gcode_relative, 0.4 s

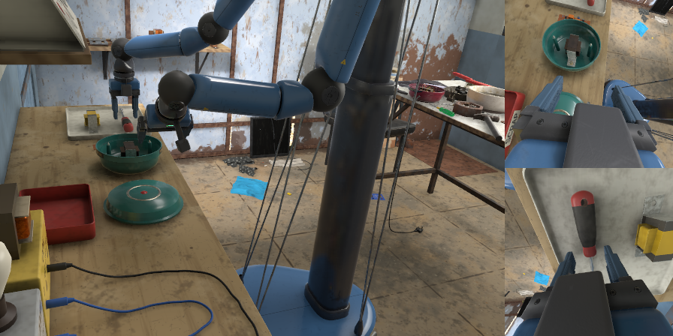R 500 -489 837, 0 0 -100, 100 7 0, 56. L 467 10 946, 0 -71 -71, -100 -1 0, 94. Base. Camera 663 1056 1350, -36 -84 -41, -93 36 8

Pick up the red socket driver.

T1 G91 G1 X0.0 Y-0.1 Z-17.7
